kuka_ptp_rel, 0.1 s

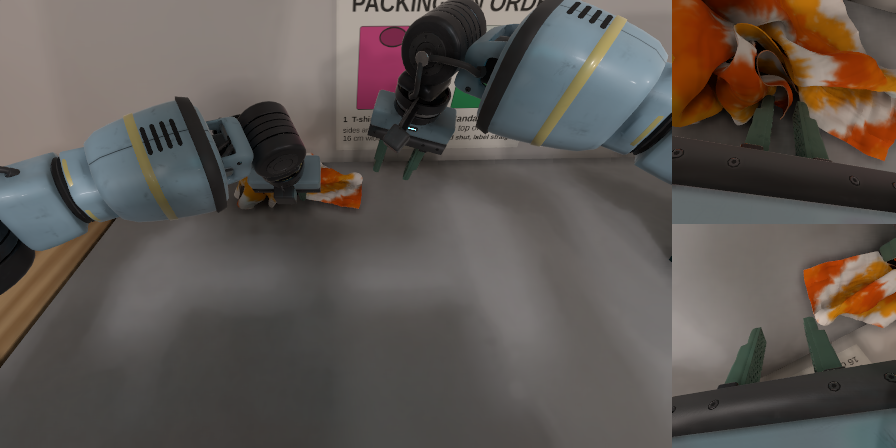R joints 135 20 -87 70 -94 82 -115, 686 -98 94, 31 10 -95, 22 96 17, 41. L joints 125 19 -89 78 58 -73 64, 714 79 19, 57 0 -82, 0 -100 0, 21. Torso joints 258. Base. Head 0 42. Camera 242 0 365, 74 0 -67, 0 -100 0

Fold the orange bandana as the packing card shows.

L: GRIP(19.8)
